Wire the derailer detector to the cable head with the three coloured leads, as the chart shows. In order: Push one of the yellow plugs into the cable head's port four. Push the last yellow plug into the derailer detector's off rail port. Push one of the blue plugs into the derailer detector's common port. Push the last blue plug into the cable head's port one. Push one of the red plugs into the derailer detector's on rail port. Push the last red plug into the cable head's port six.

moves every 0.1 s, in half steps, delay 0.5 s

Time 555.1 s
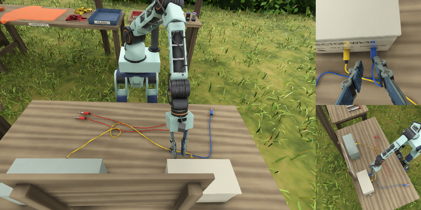C545 R534647331513591460405500469028e511534430

R535500539502462499500
R535502539500462500500
R534502540500462500500
R534502540502462499500
R536502541502460499500
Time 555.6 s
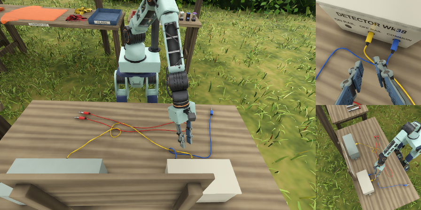C545 R543645342526591468422500437028e503528431

R536502541502460499500
R534500540502462499500
R532500538499462498500
R535502539499462498500
R536504541502462499500
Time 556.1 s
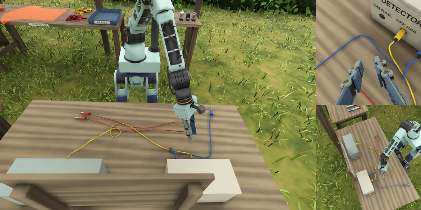C545 R552645353535591479449500414028e498528429

R535502542502462499500
R534502540502462499500
R534500540500462500500e513510494
R534502540500462500500e516512495
R534502540500462500500e514514493
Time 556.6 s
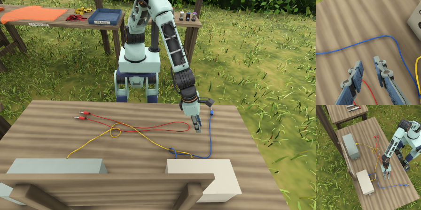C545 R562646364541591493483500401028e496529426

R534504540502462499500e513516491
R536504541501462497500
R534506540500462500500
R534504540500462500500
R534506540500462500500
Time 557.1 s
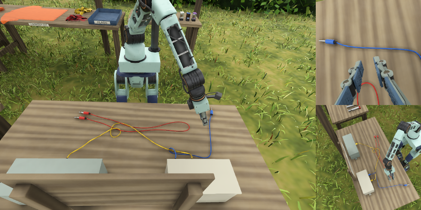C545 R571646375541591508519500402028e499532425

R532510538500462500500
R532512538502462499500
R534512540502462499500
R532512538499462498500
R531516540499462498500
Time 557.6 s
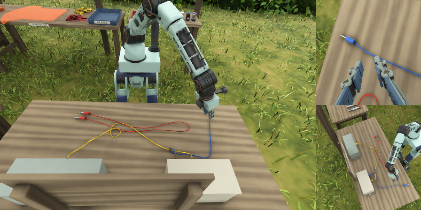C545 R580648386535591522553500415028e504537422

R530518538500462500500
R525516531500462500500
R521514525500464500500
R515510519502472499500
R509506511502482499500
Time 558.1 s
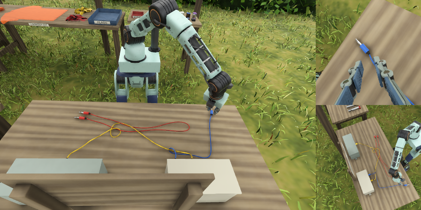C545 R589651396526591533579500439028e512546421

R503502505
R501502502499498498500
hold
hold
R500508500500496500500
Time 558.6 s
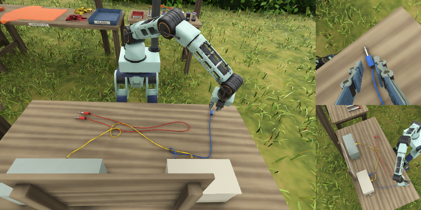C545 R594654403514591540594500466028e520554420

R501518502500490500500
R503530501500488500500
R503538501500490500500
R501540502500494500500
R501534502
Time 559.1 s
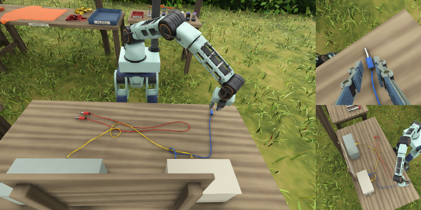C545 R594655404514591540595499469028e520555420

R500522500
R500514500
hold
hold
R500500500500500500473
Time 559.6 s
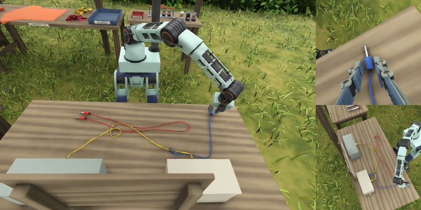C545 R595664404510591541597500477028e523562419

hold
hold
hold
hold
hold
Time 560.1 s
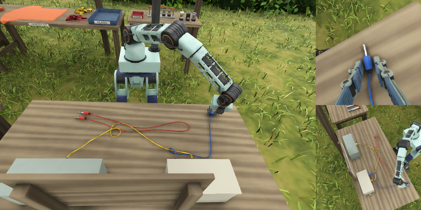C545 R595666404510591541597500477028e523563419

hold
hold
R496488498500502500500
R492476496500506500500
R482458490500518500500
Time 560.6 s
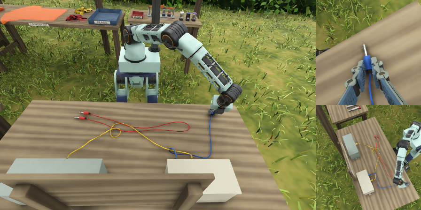C545 R595666404510591541597500477015e523563419

R471446488500530500500
R454446480500536500500e449422510
R441458476501536502500
R435470473501538502500
R429480472501538502500
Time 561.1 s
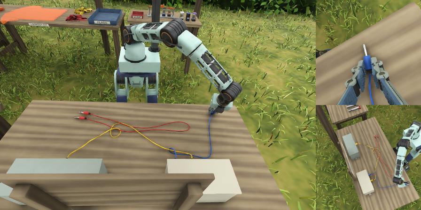C545 R593662403513591540596500471015e520558419

R428490473501536502500
R428496473501536502500
R428498471500536500500
R426496472500538500500
R426496472501538502500
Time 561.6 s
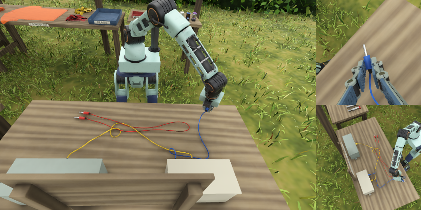C545 R577651397526591533579499439015e504539421

R426498472501536502500
R425500470501536502500
R426498472500538500500
R426498472500538500500e464476519
R426498472500538500500e467478519
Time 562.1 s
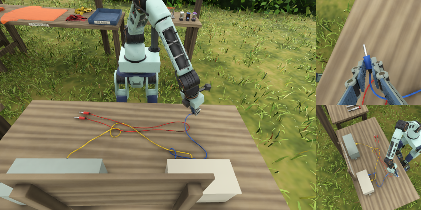C545 R558650389536591522553500415015e490530424

R426498472501536502500e468482516
R424498471501538502500e468484516
R426498472500538500500e470484517
R425498473498538501500
R426498472498538501500
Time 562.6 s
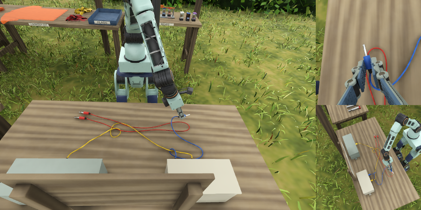C545 R537650381542591509521500402015e479524428

R425498470501538502500
R424500471501536502500
R426498472500536500500
R425498473500538500500
R424498471500538500500
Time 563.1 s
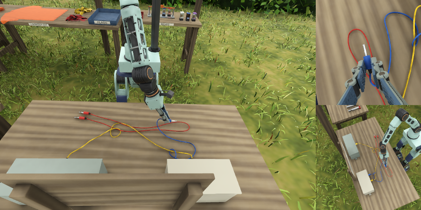C545 R517649373542591493485499401015e470520432

R425500470500538500500
R425500473499538503500
R425498473499538503500
R425496473500538500500
R424498471500538500500
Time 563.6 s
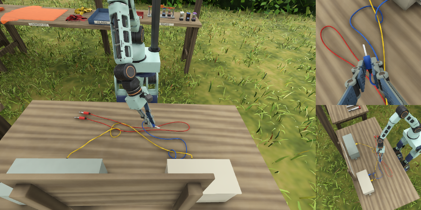C545 R497649365537591479452500413015e464518434

R426500472500538500500
R425500470498540501500
R425500470499538503500e506506491
R429504465501538502500e511512483
R434508457500538500500e510518475
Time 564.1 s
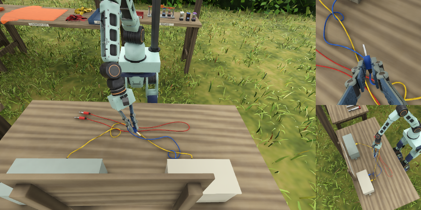C545 R477648358528591468424500435015e460518435

R444516451498538501500
R455520446499536503500
R474524445499536503500
R489524450498532501500
R497518466498522501500
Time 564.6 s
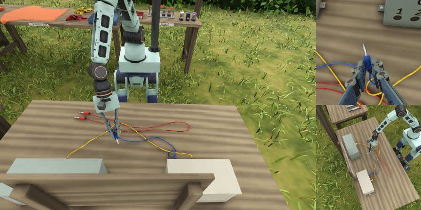C545 R457649348515591460406501466015e461521432

R500510481498512501500
R502504492
R501500497
R500500500
hold
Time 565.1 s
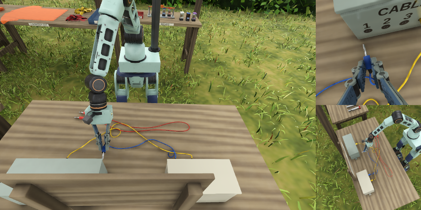C545 R450655335502591458400500495015e469529422

hold
hold
R493500493502500499500
R487500487
R486500483
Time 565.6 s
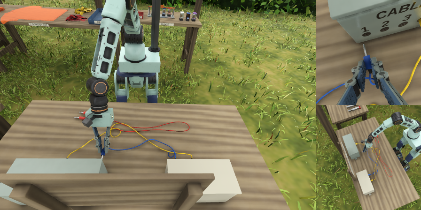C545 R450655334501590457400500497015e470530421

R488500482
R492500481
R496500483500502500500
R500500486
R501500487
R501500490
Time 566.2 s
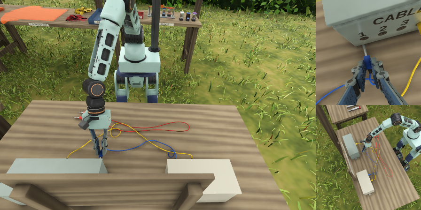C545 R448655331501591458400500497015e470532419

R502500492
R501500494
hold
hold
hold
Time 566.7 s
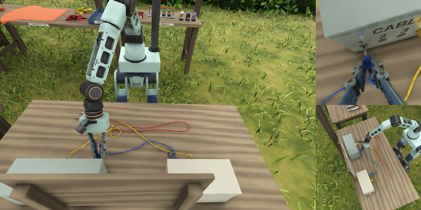C545 R447655327501591458400500498015e471534417

R499500496
R499500491
R500500486
R500498481498500501500
R499498477
R500498478496500501500
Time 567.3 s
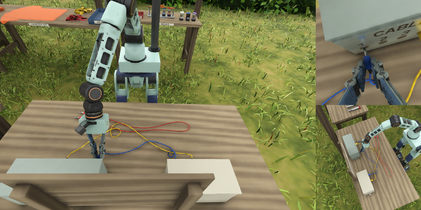C545 R447655326501591458400500498015e471535416

R500498478
R500498474
R500498471
R499498472
R499496477
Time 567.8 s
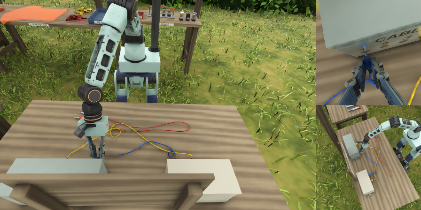C545 R447655323501591459400500498015e472537415

R499496477494502502500
hold
R498496479
hold
hold
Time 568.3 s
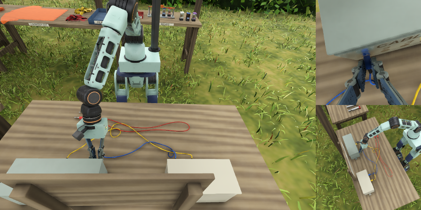C545 R447655321501591459400500498015e472539413

R500498488496500501500
R499498496497500499500
R500498500
R501500504500498500500
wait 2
R499500503500500500512
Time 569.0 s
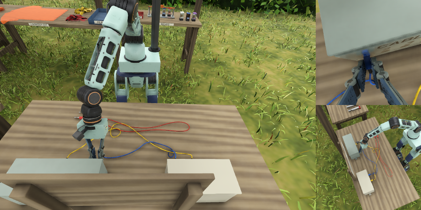C545 R447655321501591458400500498015e472538414

hold
hold
hold
hold
hold
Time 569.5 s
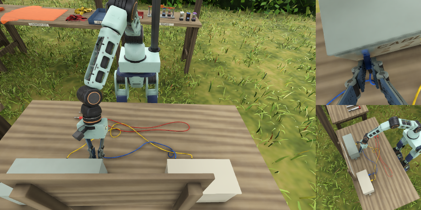C545 R447655321501591458400500498015e472538414

hold
R499490503500502500500
R498480508500506500500
R494468520500518500500
R490460533500530500500
R484464544500536500500
R475474553501538502500
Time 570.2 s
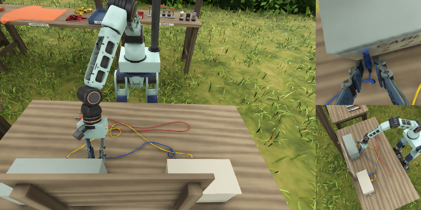C545 R447655321501591458400500498027e472538414

R467484555501538502500
R465490556501538502500e544490519
R465498556501538502500e542496513
R464500555500538500500e540500510
R462502556500538500500e538504506
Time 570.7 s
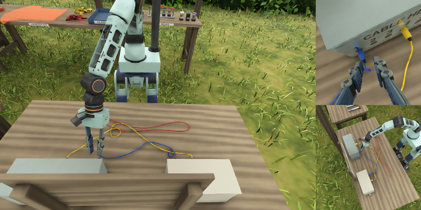C545 R444646331490591459403500525027e481530422

R464504557501540502500e538508504
R464504555501538502500e537510502
R464504557501538502500e536514500
R464506557501540502500
R465506556501540502500
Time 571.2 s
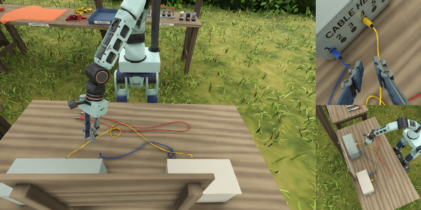C545 R434645346477591465418501557027e491528426

R464510555500538500500
R464510555500538500500
R465512556501538502500
R465516556501538502500
R466518554500538500500
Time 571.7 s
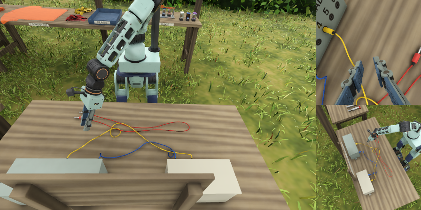C545 R424647362465591476444500583027e500531426

R467520552500538500500
R471520548501538502500
R476518540503536501500
R483512525500530500500
R489508517500520500500
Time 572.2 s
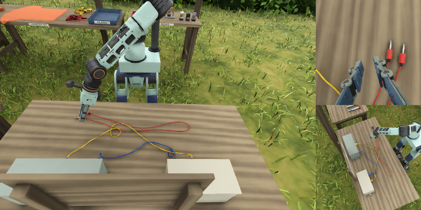C545 R415651376459591489477501597027e504538422

R496504508500510500500
hold
hold
R500508500
R499518503
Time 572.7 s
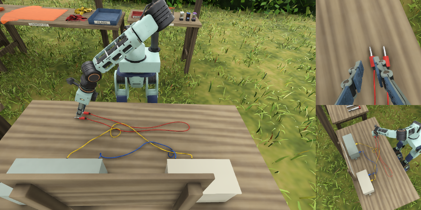C545 R409655386458591502506500600027e506546417

R498532504e497518488
R499542506
R499542503
R499536503
R500524500
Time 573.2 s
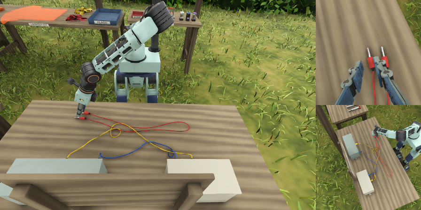C545 R409657386458591503507500600027e505547416

R500514500
R500506500
hold
hold
R500500500500500500473
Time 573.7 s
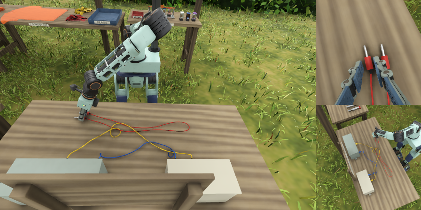C545 R408666387458591503507500600027e503552412

hold
hold
hold
hold
hold
hold
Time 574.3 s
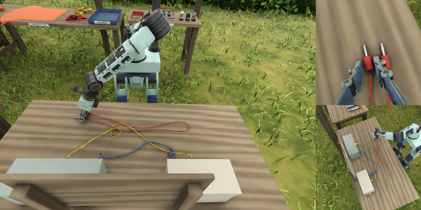C545 R408667387458591503507500600019e503552412

hold
R506484498500496500500
R514466496500492500500
R534446490500484500500
R555436485500478500500
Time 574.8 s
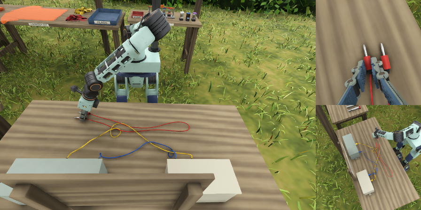C545 R408667387458591503507500600015e503552412

R579444479500474500500
R597464477503472501500
R607480473501470502500e567486561
R609492474500470500500e562492558
R611496472500470500500e552492557
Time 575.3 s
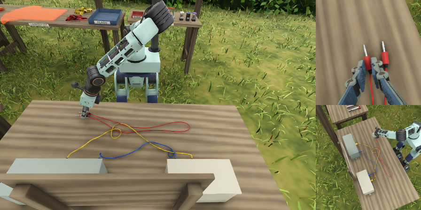C545 R415657385458591497496501600015e508543420

R608498475502472499500e542492554
R608498475501472497500e538494551
R611498472499472498500e537496552
R611498472500472500500
R611498472500470500500
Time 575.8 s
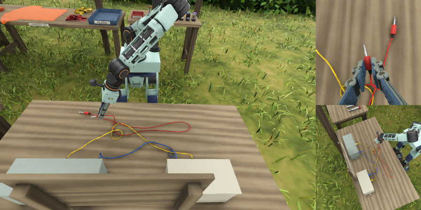C545 R444651378460590486469500595015e525538437

R609498474500470500500
R611498475499470498500
R609498476501472497500
R611498475501470497500e520508530
R609498474500470500500e521512525
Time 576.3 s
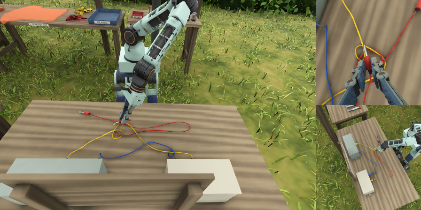C545 R473650372464590477445500583015e535538451

R609498474500472500500e516510521
R611498475500472500500e513510516
R611498475499470498500e511512510
R609498474501470497500
R611498475501470497500
